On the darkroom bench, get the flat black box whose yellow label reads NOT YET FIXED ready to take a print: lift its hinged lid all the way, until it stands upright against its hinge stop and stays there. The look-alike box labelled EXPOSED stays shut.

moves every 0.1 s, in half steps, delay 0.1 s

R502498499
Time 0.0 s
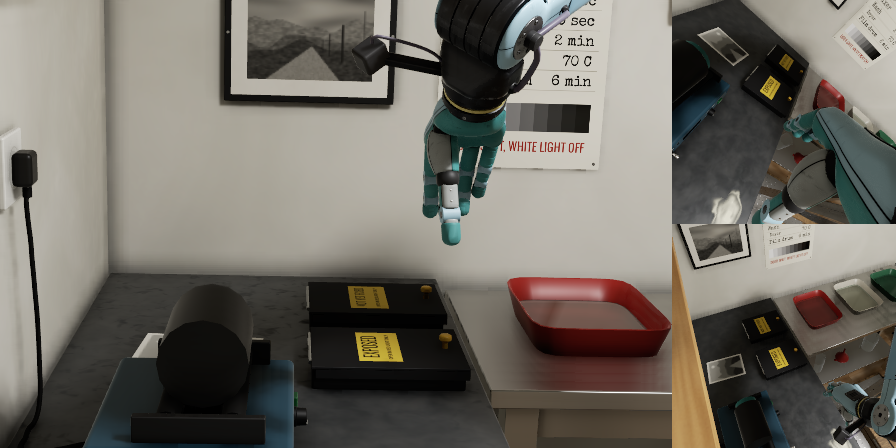C513 R528565523500600500497500600096t515488623i521606624m504606625r487607622l472604602e600487556

R505500513501496502500t500503501i500497501m500496500r500496500l500497501
R508504536503492501500t500507501i500493501m500493500r500493500l500495503e500486539
R513510570504484505500t500510501i500490501m500490500r500490500l500493504
R518518603507478506500t500511500i500489500m500489500r500490500l500494503
R521522627509472507500t500511500i500490500m500489500r500489500l501494503
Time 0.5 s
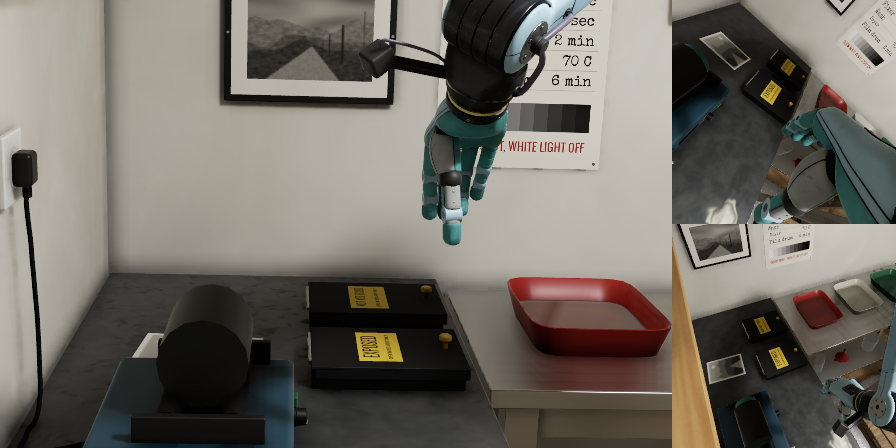C513 R529567531498600502490498599082t515498624i521595626m504596625r488596622l472597606e601483564

R526526640509470507500t500511500i500490500m500489500r500489500l501494503
R528528644510468509500t500506500i500495500m500494500r500495500l500492503
R528528646510468509500t500506500i500496500m500495500r500495500l500491502
R528530644510468509500t500502500i500499500m500499500r500496500l500496500
R528530644509468507500t500511500i500495500m500497500l500499499
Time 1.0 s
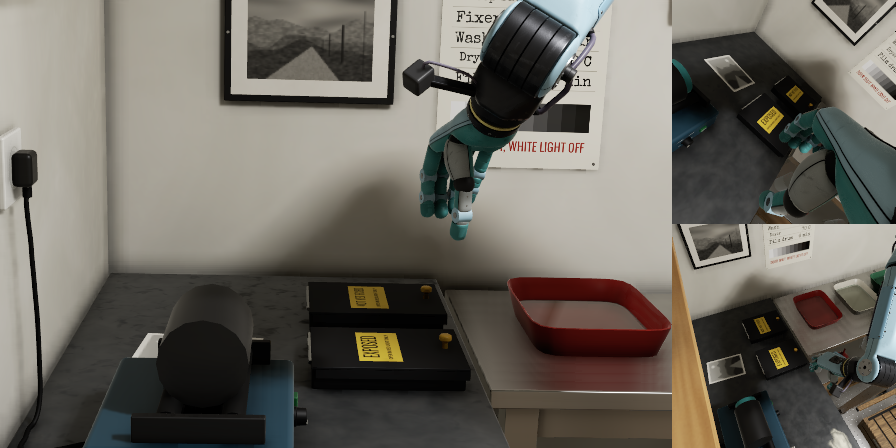C513 R533572560491599508470490595061t515509624i521585626m504585625r488585622l473584611e608472584

R530532643509468507500t500501500i500499500r500499500l499505498
R530532645509468507500t500504500i500498500r500499500l499503498
R530532645510466509500t500497500m500499500l499502498
R530534643510466509500t500498500l499502499
R531534643510468509500
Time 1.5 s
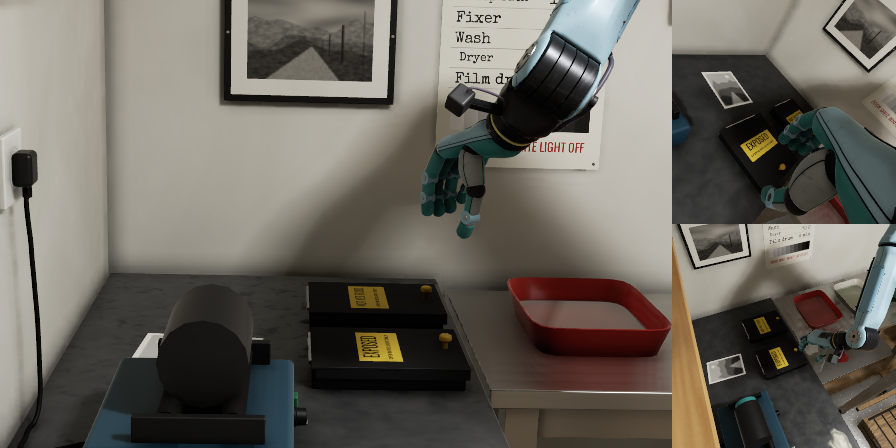C513 R538579588484598511450482585056t515512624i521583626m504583625r488583622l473584610e616466601

R531536643510468509500
R530538643510468509500
R529540641509468507500
R529540641509468507500
R529542641510468509500e548532610
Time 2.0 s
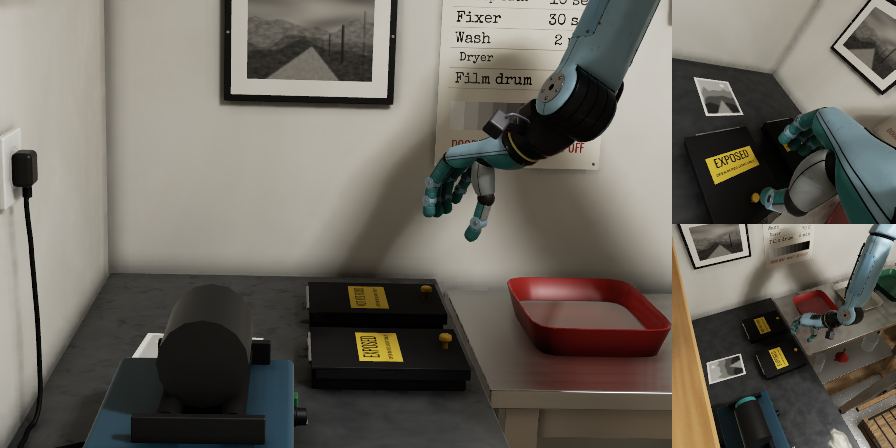C513 R542587617476596514434474570057t515511624i521583626m504583625r488583622l472586610e624467617

R527542642508466510500e554542618
R527546642508466510500e560550622
R524546641508466510500e564560623
R524548641510468509500e568570621
R523552642511468511500
